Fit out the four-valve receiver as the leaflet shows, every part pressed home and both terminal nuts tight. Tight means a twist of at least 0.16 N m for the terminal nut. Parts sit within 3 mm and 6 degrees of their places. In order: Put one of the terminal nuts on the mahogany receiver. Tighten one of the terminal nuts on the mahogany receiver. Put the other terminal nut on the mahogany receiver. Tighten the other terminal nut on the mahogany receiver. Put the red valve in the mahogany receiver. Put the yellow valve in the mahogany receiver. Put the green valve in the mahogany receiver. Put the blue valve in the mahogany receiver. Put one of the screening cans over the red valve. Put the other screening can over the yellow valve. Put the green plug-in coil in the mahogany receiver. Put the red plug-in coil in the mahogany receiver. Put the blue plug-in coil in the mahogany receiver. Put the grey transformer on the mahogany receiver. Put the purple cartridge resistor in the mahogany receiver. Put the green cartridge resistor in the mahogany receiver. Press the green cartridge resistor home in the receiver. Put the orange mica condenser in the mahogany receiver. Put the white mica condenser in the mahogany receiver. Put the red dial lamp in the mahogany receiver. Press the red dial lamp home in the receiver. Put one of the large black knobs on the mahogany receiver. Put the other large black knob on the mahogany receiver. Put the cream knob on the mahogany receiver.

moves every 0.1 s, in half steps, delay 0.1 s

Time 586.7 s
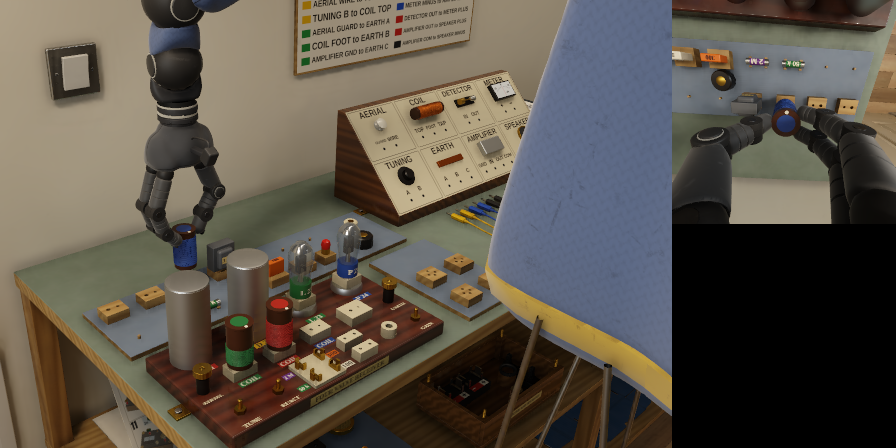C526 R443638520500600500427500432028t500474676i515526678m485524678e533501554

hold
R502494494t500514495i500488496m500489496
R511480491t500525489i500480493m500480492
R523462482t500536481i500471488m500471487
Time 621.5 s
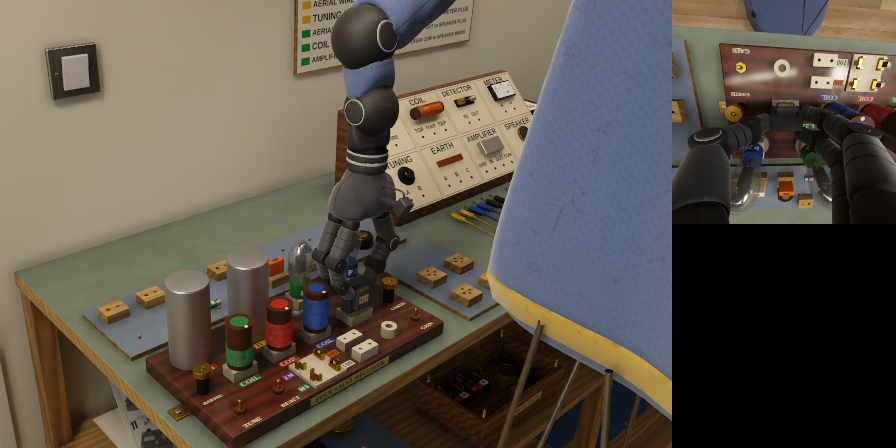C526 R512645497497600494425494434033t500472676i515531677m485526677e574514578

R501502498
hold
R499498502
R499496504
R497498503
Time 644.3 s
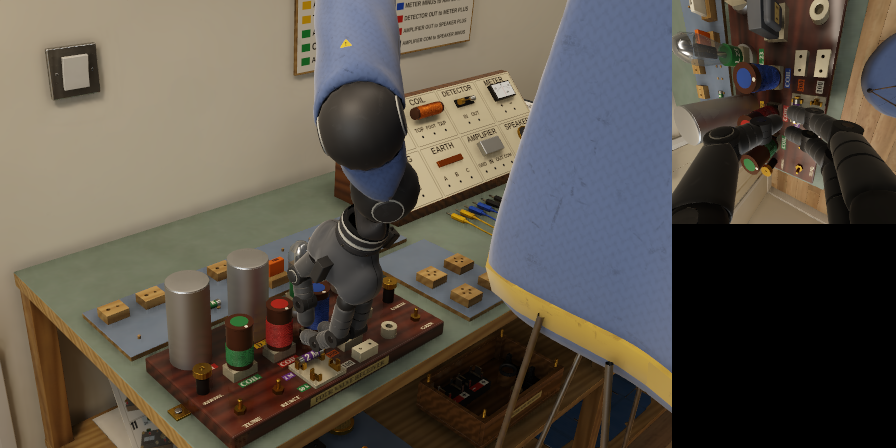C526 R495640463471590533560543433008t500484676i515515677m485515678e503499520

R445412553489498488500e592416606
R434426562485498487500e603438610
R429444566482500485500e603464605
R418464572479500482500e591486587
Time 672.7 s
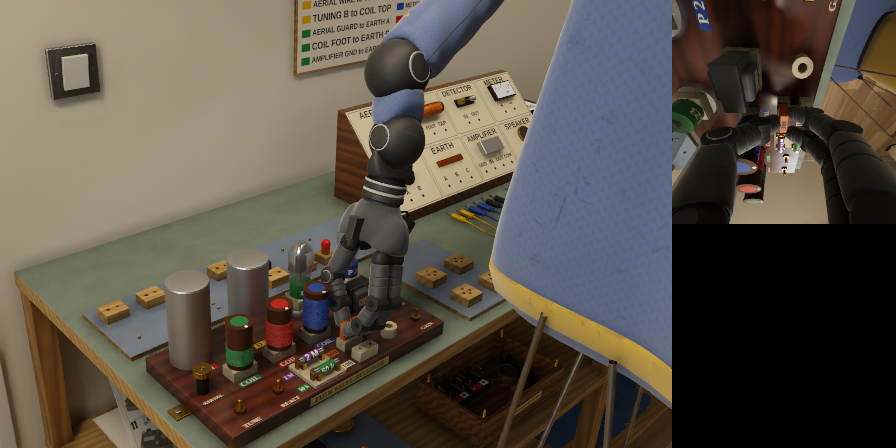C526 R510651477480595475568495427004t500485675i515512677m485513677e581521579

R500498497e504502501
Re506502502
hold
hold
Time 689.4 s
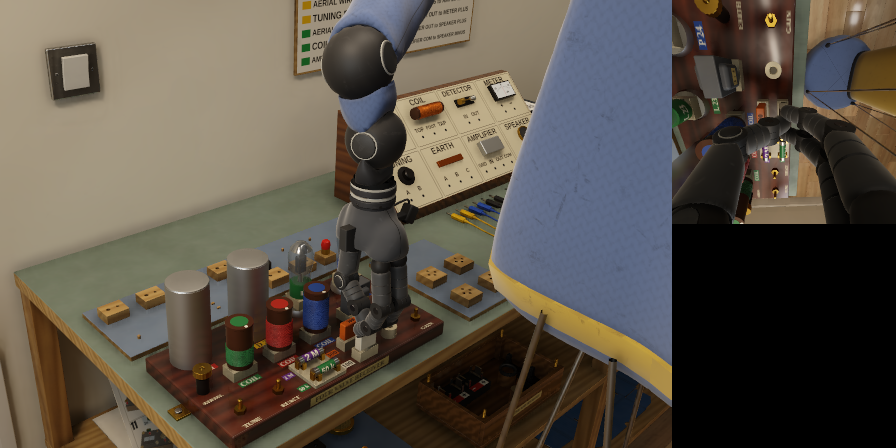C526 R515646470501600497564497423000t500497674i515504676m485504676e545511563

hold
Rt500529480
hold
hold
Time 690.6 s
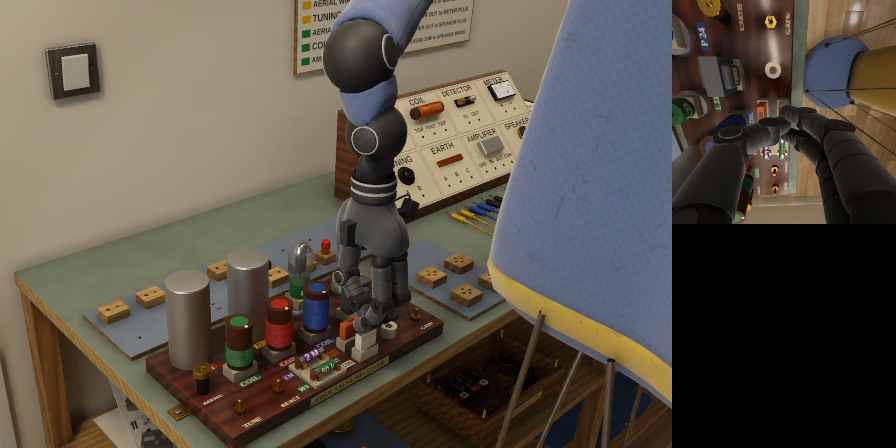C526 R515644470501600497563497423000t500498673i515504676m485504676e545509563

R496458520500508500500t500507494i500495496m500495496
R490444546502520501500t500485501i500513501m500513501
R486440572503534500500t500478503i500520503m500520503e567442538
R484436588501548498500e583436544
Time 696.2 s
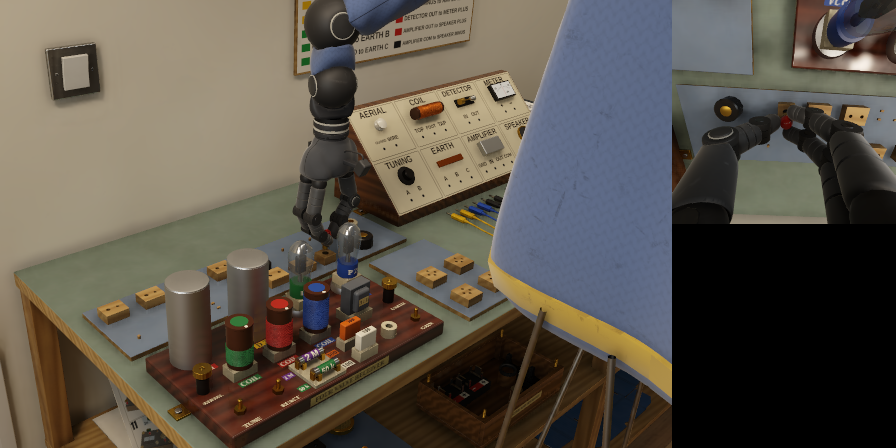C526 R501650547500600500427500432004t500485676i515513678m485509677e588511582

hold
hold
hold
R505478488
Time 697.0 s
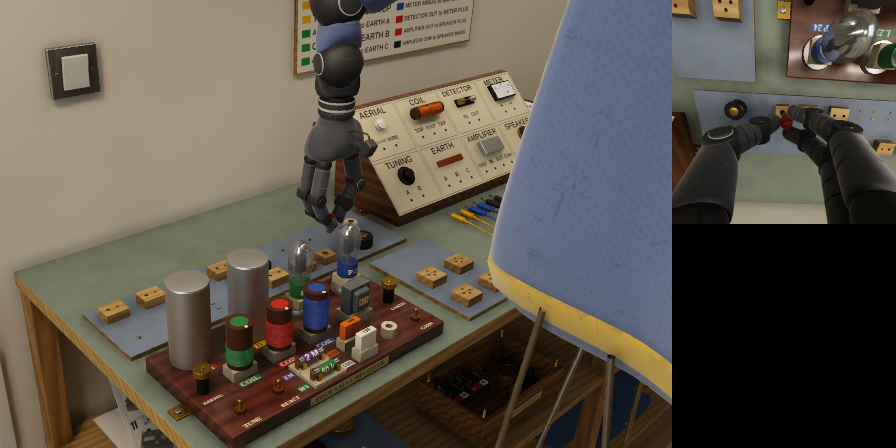C526 R503638542499600500427500432004t500485676i515513678m485509677e590506582

R525406433498500499500t500510496i500490496m500495498e504438498
R529412425t500511495i500489496m500494498
R532428415497500497500
R537460403
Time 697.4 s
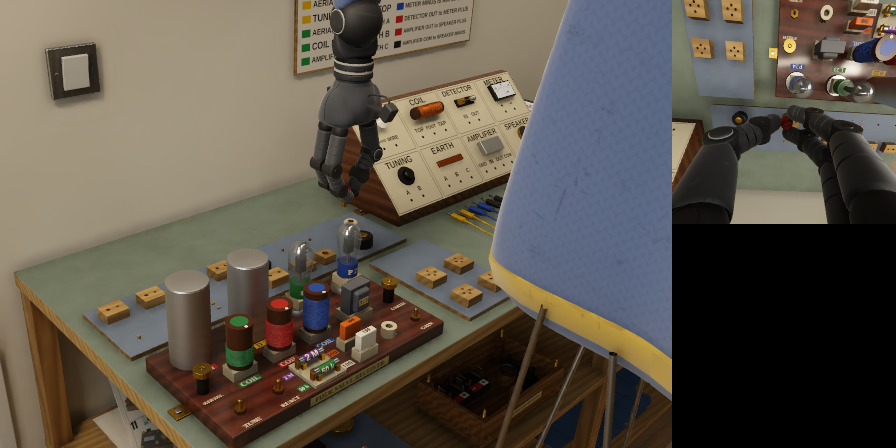C526 R508620527499600500427499432003t500485676i515513678m485508677e591494582

R539492394496500499500e477506493
R541528396e467528493
R540552403e461550493
R535570409496500499500e457566490
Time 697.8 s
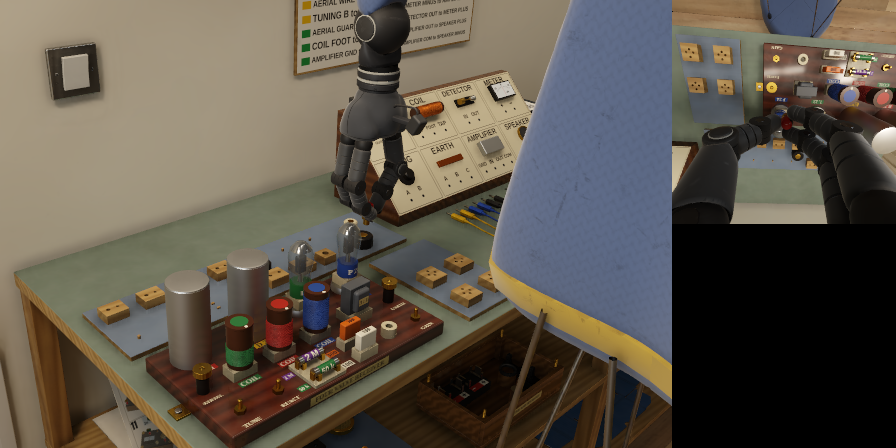C526 R517621506499600498427498432002t500485676i515513678m485508677e586494581

R531578416
R528578427
R524572437
R517558454
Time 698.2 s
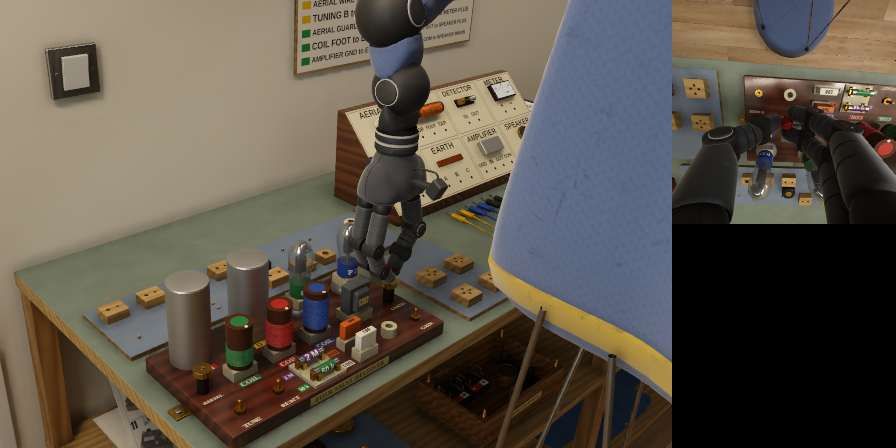C526 R523638489500600496427497432002t500485676i515513678m485508677e575509578

R510542472
R506520487
R502506494
R500498497
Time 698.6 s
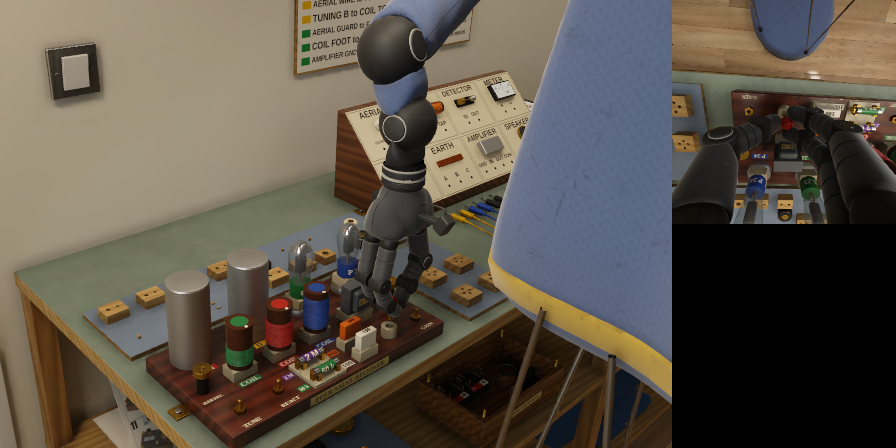C526 R525645484499600496427497432002t500485676i515513678m485508677e571519575

hold
hold
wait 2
Ri500488495m500496499
hold
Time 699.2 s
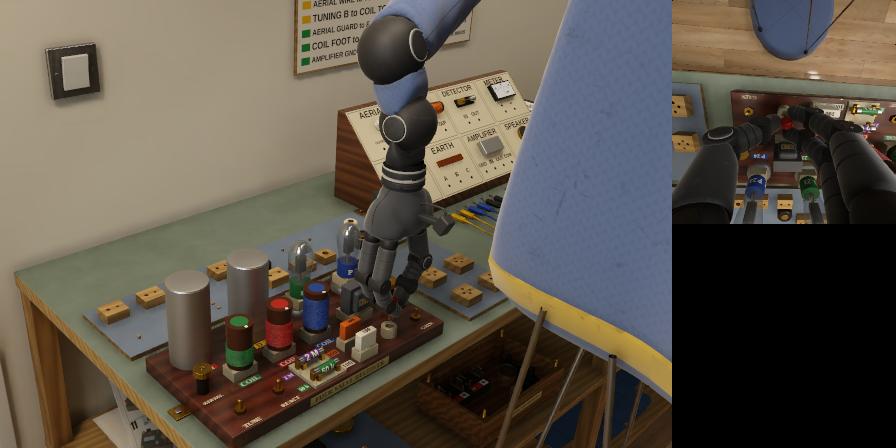C526 R525646484499600496427497432002t500485676i515513678m485508677e571519575

hold
R501498498
R500500500501500498500
R499504502e502498501
R500506500e501500498
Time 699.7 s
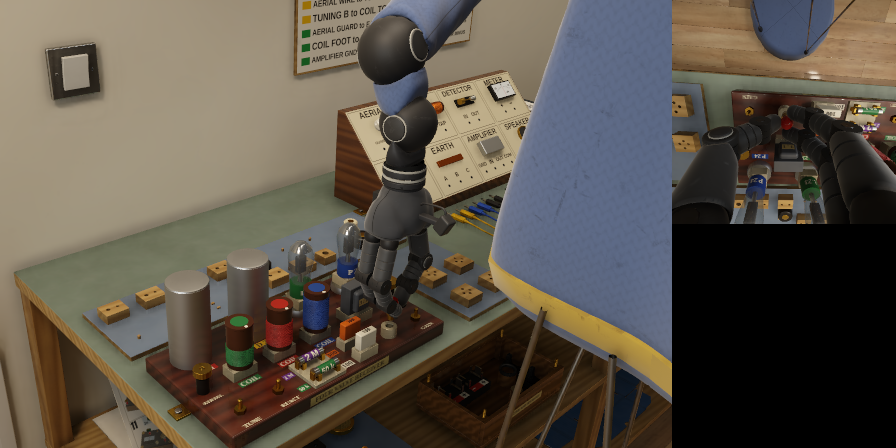C526 R525646485500600496427497432002t500485676i515513678m485508678e571519575

R500508497
R500508497
R500508497
R500508497
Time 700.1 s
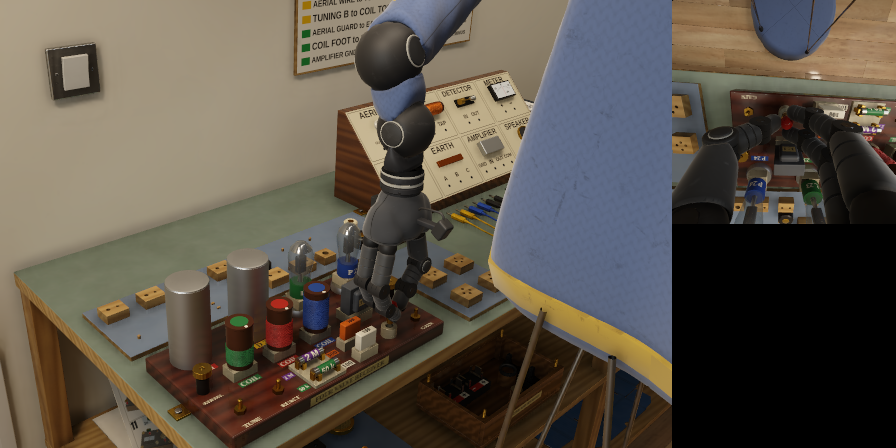C526 R525648485500600496427498432002t500485676i515513678m485508678e570520575

R500508497
R500508497
R500506497
R500496497
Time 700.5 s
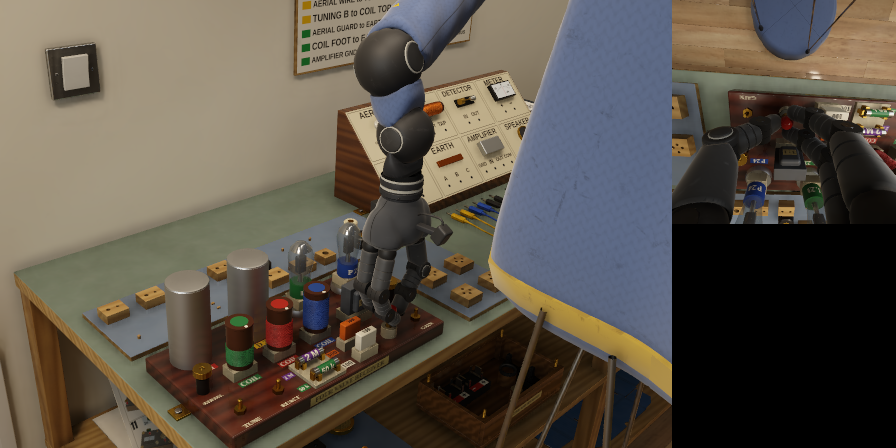C526 R525650485500600497427498432002t500486676i515513678m485508678e570522575

hold
hold
hold
hold
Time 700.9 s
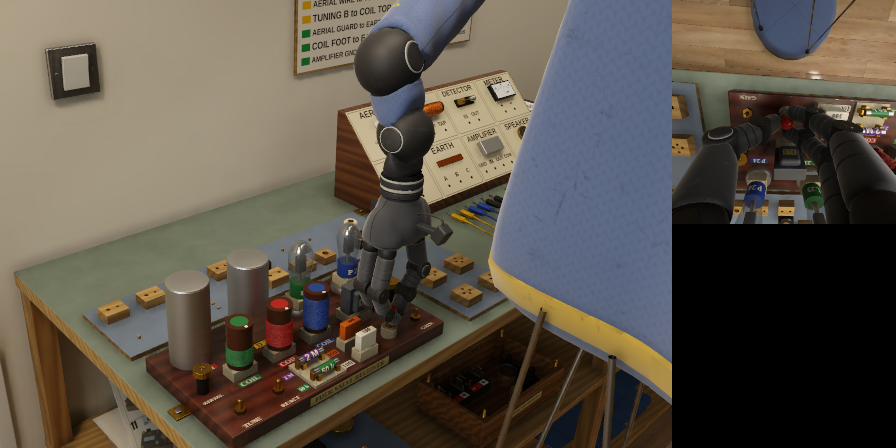C526 R525649485500600496427498432002t500486676i515513678m485508678e570521575

hold
Rt500508497i500490496m500497499
R501498496t500503499i500496499m500499500
Rt500499500i500501500m500501500
Rt500498500i500502500m500502500
R500500497t500497500i500503500m500504500
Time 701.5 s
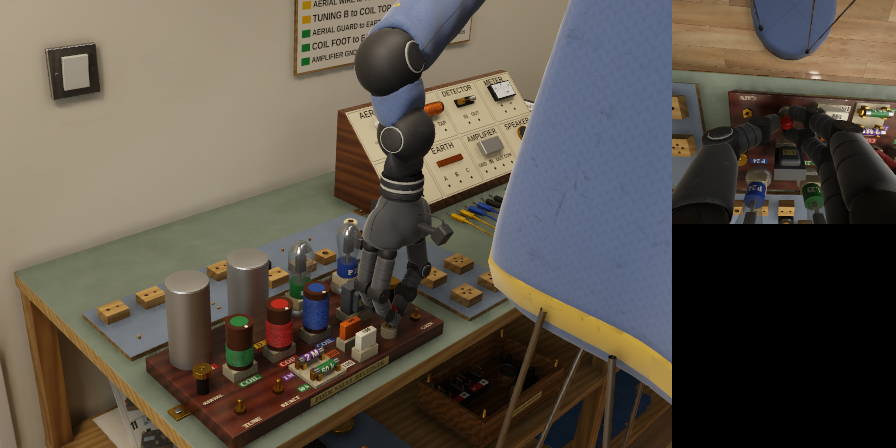C526 R525649485500600496427498432004t500484676i515514678m485508678e570522575

Rt500496500i500504500m500505500
Rt500494500i500506499m500513500
Rt500497500i500504500m500511500
Rt500498500
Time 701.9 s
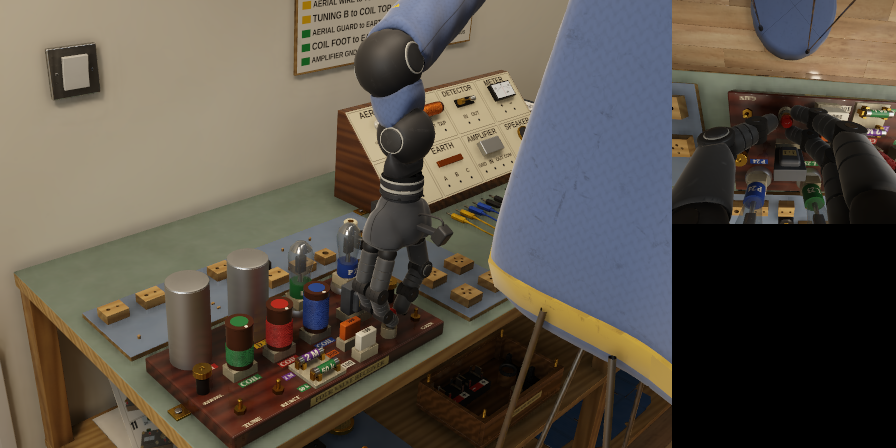C526 R525650485500600496427498432014t500480676i515518678m485514678e570522575

Rm500502500
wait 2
R500496497
R500484497
R500470497
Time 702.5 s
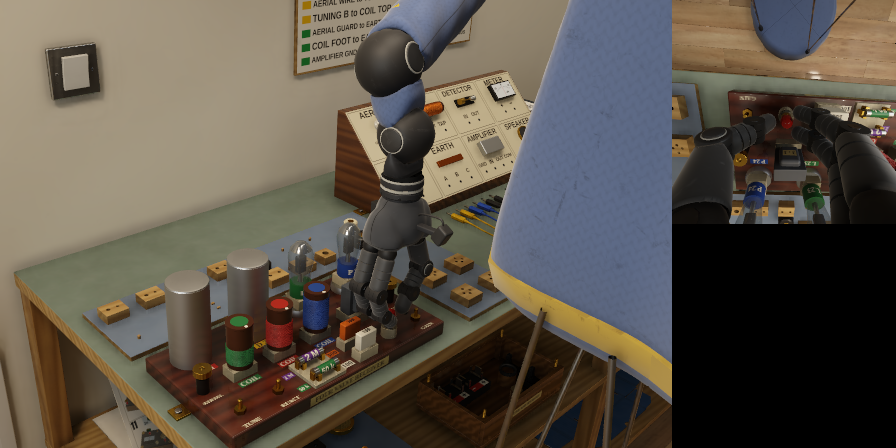C526 R525650485500600496427498432020t500478676i515521678m485521678e570522575

R494470492
R488476487
R489486488
hold
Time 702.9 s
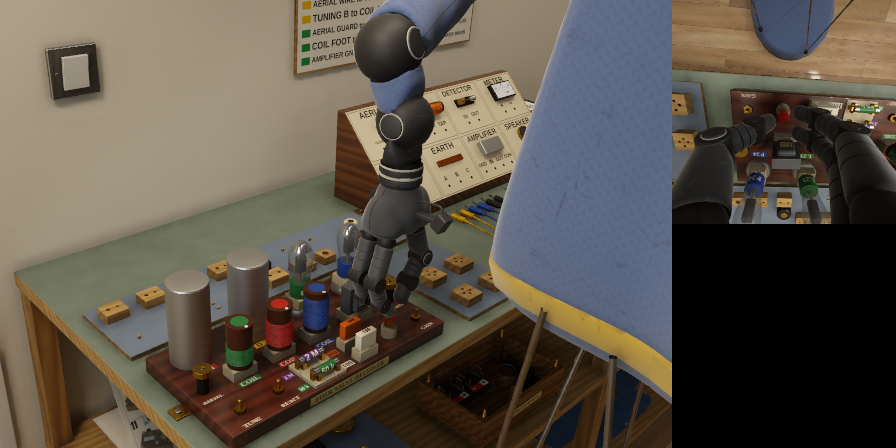C526 R524645484500600496427497432020t500478676i515521678m485521678e569518575

hold
R500498497
Rt500502500i500497500m500498500
Rt500504500i500495500m500496500
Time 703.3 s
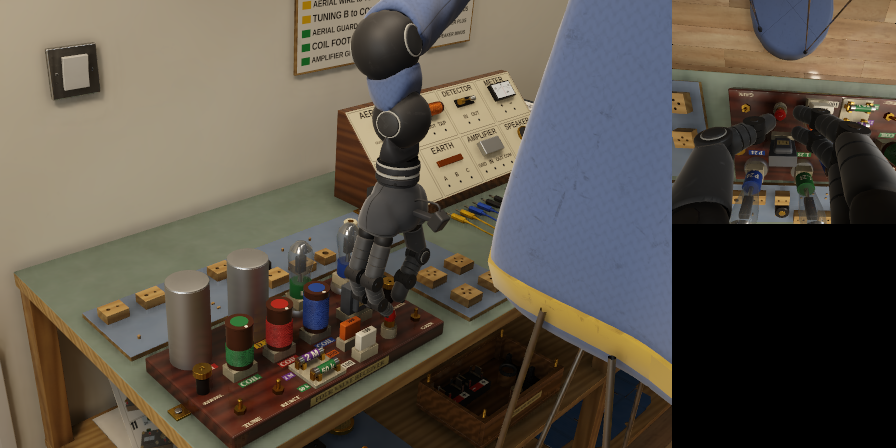C526 R523644484500600496427498432020t500478676i515521678m485521678e568518575

Ri500495500
Rt500504501i500495500m500496501
Rt500504501i500495500m500496501
Rt500505500i500495500m500495500
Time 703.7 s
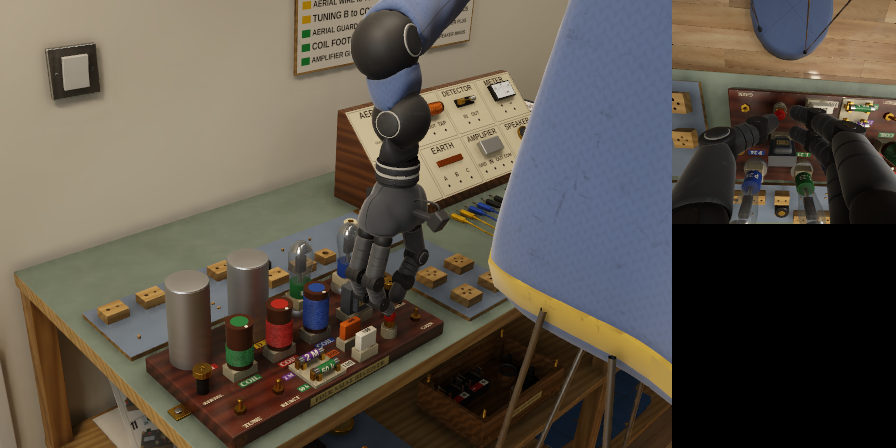C526 R523644483500600496427498432012t500482676i515516678m485518678e568518574

Rt500506500i500495500m500494500
Rt500506500i500495500m500494500
Rt500505500i500495500m500494500
R500502497t500504499i500497499m500497499
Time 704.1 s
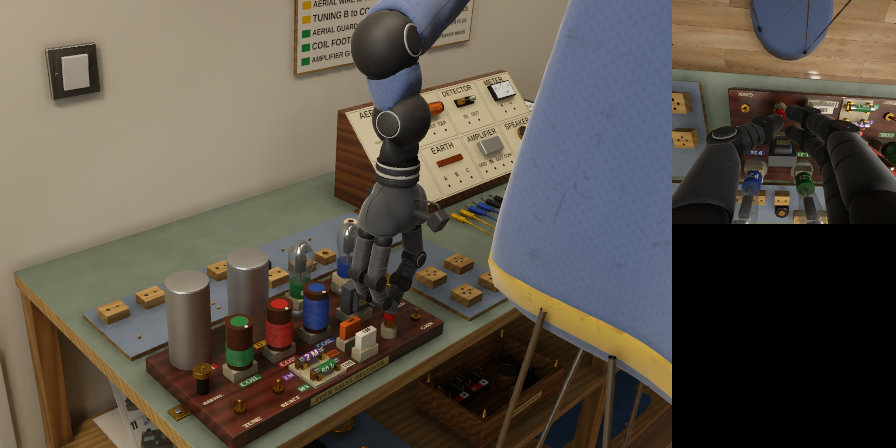C526 R523644483500600496427498432000t500489677i515510678m485511679e568518574

R500508497t500515493i500488495m500488495
R500510497t500523487i500482491m500482491
R500510497t500528482i500476487m500477488
R500510497t500520488i500483491m500484492
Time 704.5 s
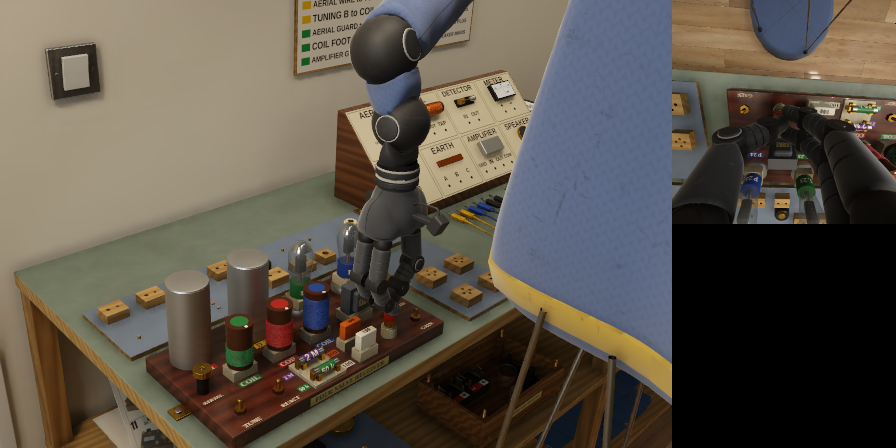C526 R523645483500600496427498432000t500496675i515505677m485505677e568519574

R500512497t500516491i500486493m500487494
R500516497t500516491m500487493
R498520496t500527481i500477486m500478487
R500498497t500528480i500476485m500477486
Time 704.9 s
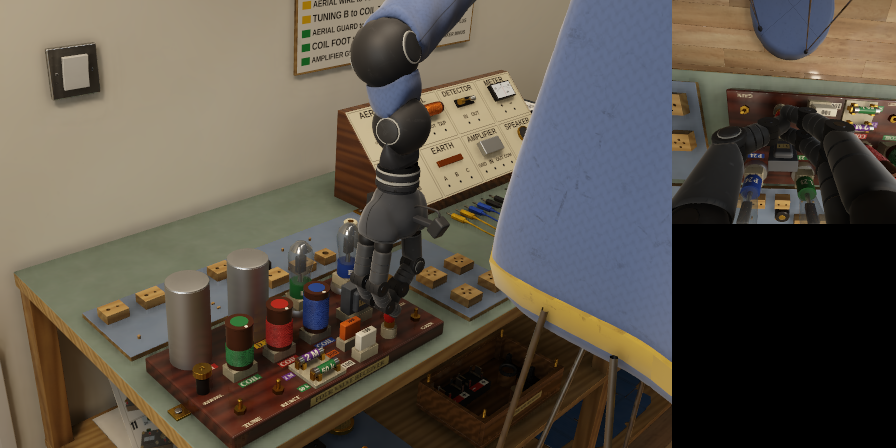C526 R523646484500600497427498432000t500497673i515504677m485504676e568520574

Rt500527481i500477486m500478487
Rt500526481i500478487
Rt500525481m500479488
R500496497i500479487m500480488
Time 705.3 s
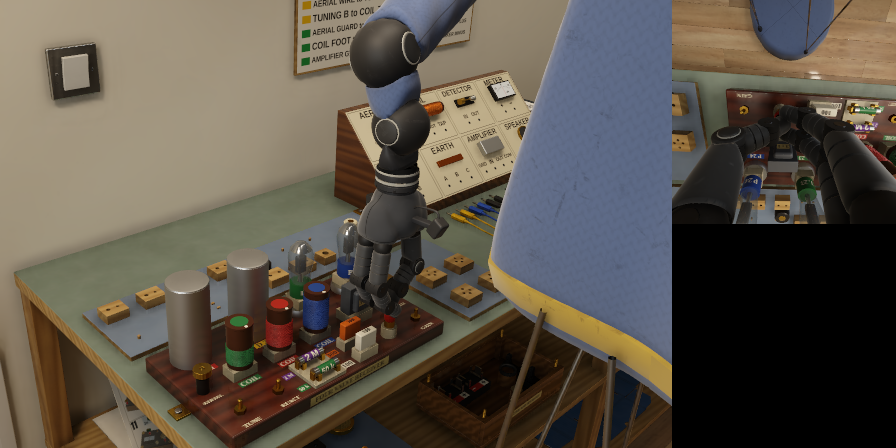C526 R523646483500600496427498432000t500497672i515503676m485504675e568520574

Rt500524481i500480487
Ri500481488m500482488
R498494496t500519486i500485492m500486492
R498486496t500514490i500490495m500491495
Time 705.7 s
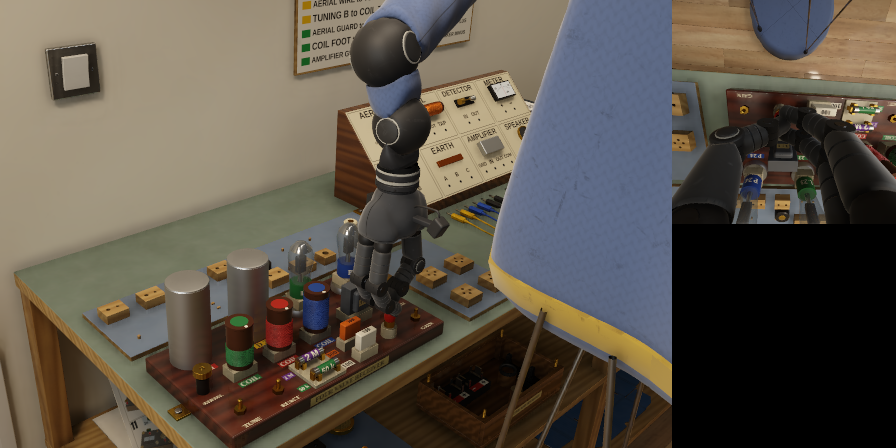C526 R523646483500600496427498432000t500497671i515503675m485503675e568520574

R500486497t500508493i500494497m500495497
Rt500504497i500498500m500499500
Rt500499500i500502502m500503502
Rt500487504i500510505m500509505
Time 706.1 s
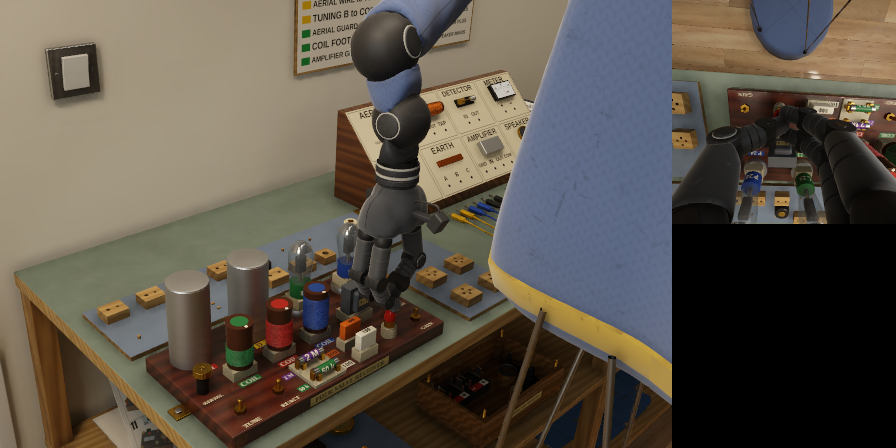C526 R523644483500600496427498432000t500495671i515503675m485504674e568519575

R500496497t500485504i500513504m500512505
R497484500t500480503i500521502m500520503
R491462505501502498500t500479501i500523500m500523500
R475442521501506498500t500483501i500519500m500520500
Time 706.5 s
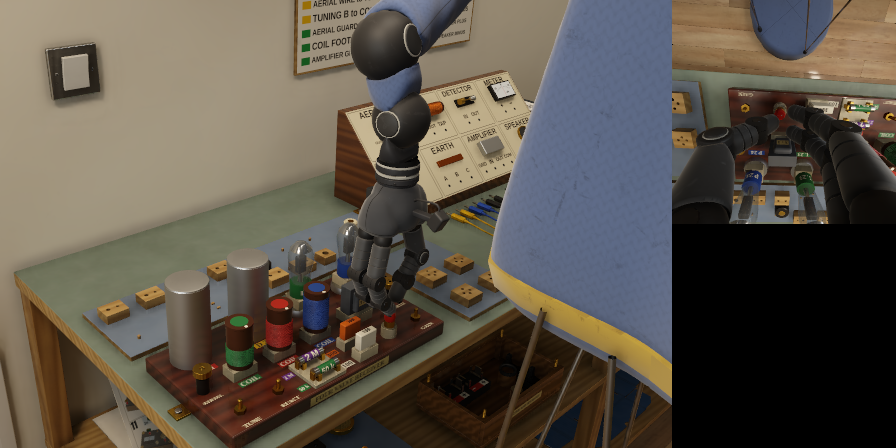C526 R523643484500600496427497432015t500479675i515517679m485517680e568518575

R455428541500510500500m500511500e522434511
R438420558500512500500t500497500i500504499m500504499
R429422566501516498500t500500501m500500499
R420440574501522498500i500499499
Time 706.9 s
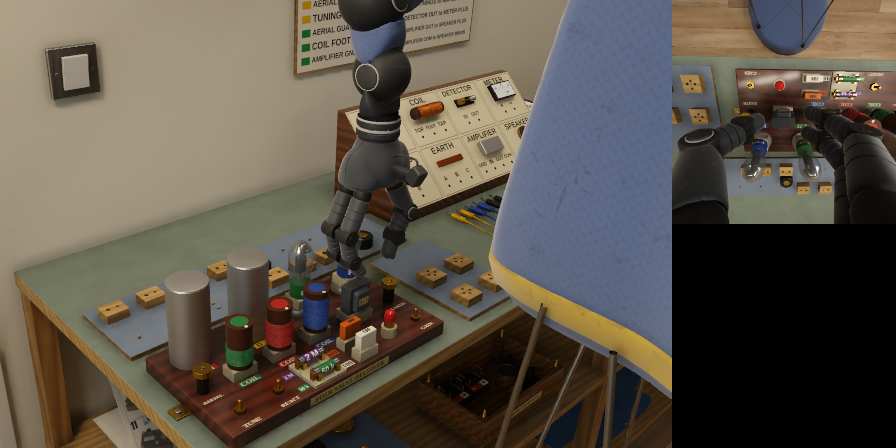C526 R514629492500600497423498437049t500463676i515535679m485535679e571504576

R412462580503524500500t500501501e507470501
R411496582503524500500t500501500m500499500e493488496
R413524579503524500500t500501500e485514496
R418550575504524501500i500499500e478534495
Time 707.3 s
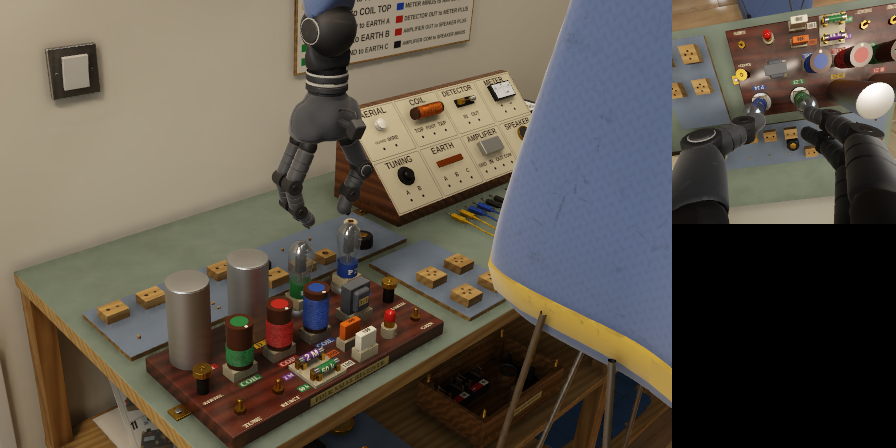C526 R496621510501600497413499451048t500464677i515534678m485534678e572498576

R429576569504520501500t500501500m500499500e472552490
R436582561504516501500t500501500i500499500e471556488
R442586553503514503500e470560486
R454570542503510503500
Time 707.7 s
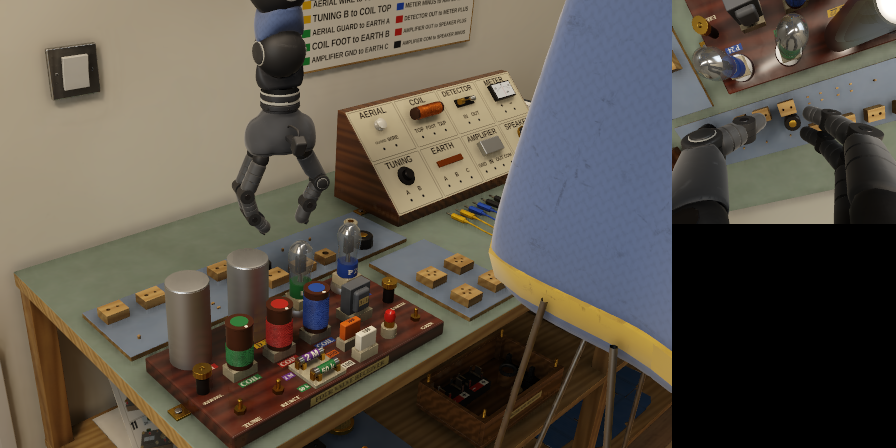C526 R480635526502600499407501465046t500465677i515534678m485533678e565506574

R471554528
R488538511503502503500
R497516500
hold
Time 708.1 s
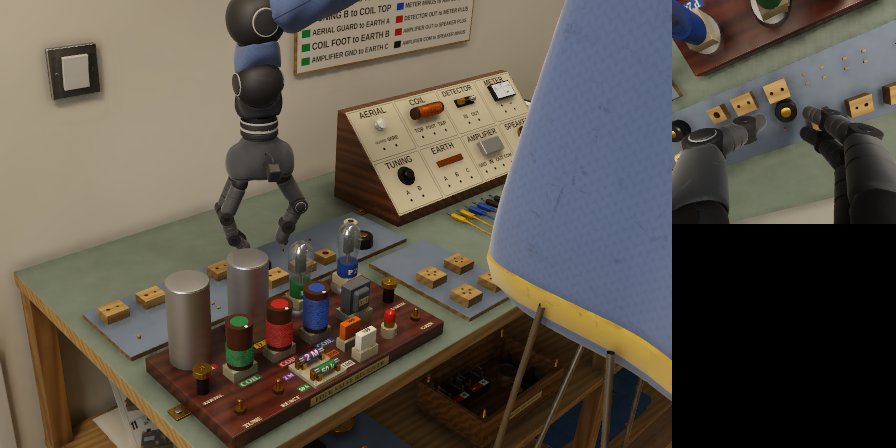C526 R473648534501600499405501469045t500465677i515534678m485533678e561514571

hold
hold
hold
hold
hold
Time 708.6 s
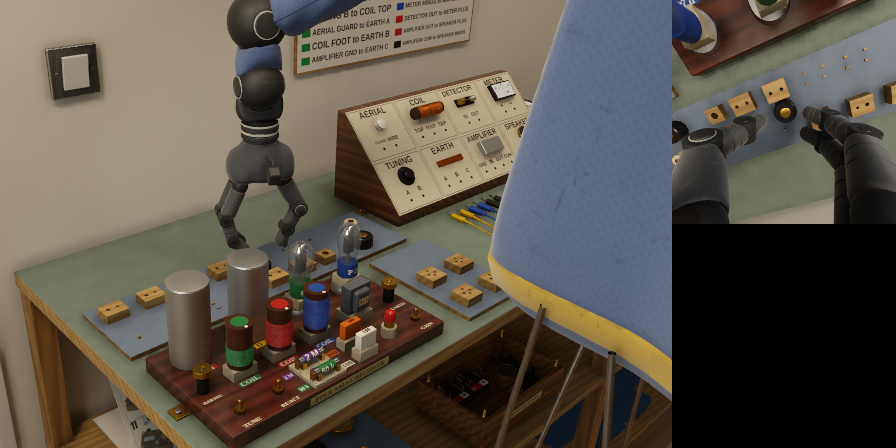C526 R473648533500600500405500469045t500465677i515534678m485533678e561515571

hold
R498520499
R497544497
R498552496
R498542499
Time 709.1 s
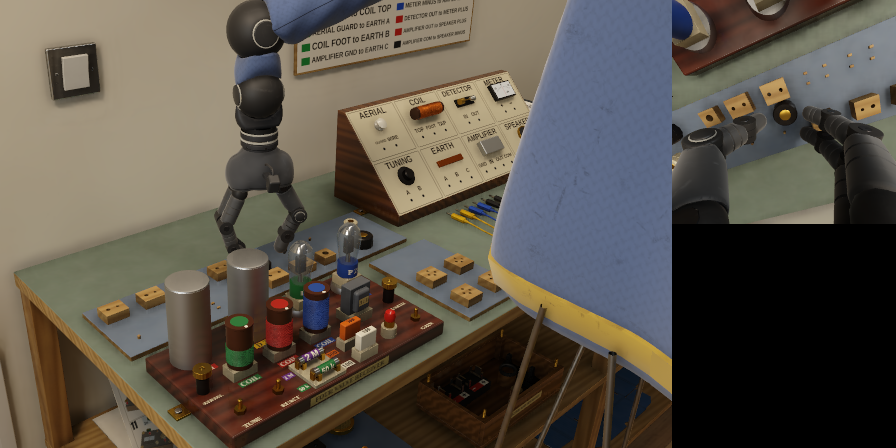C526 R472653533501600500405501469045t500465677i515534678m485533678e560518571

R501522498
hold
hold
R500498497
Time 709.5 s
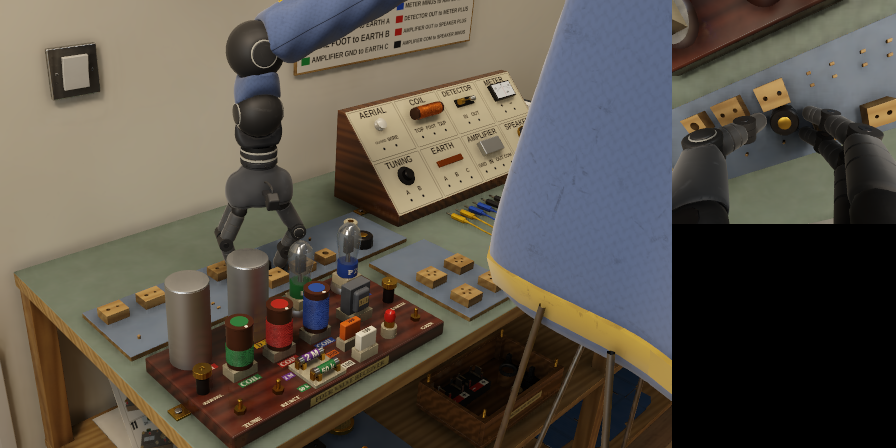C526 R472659534501600500405500469045t500465677i515534678m485532678e560522570

Rt500504500i500496500m500496500
Rt500505500i500495500m500495500
Rt500505500i500495500m500495500
Rt500505500i500495500m500495500
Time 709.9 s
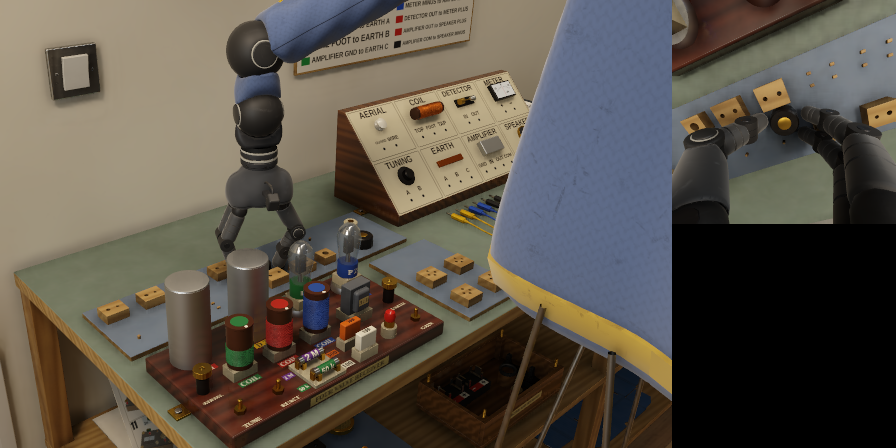C526 R472659534500600500405500469039t500468677i515531678m485529678e560522570

Rt500505500i500495500m500495500
Rt500505500i500495500m500495500
Rt500507498i500495499m500495499
Rt500521491i500484494m500484494
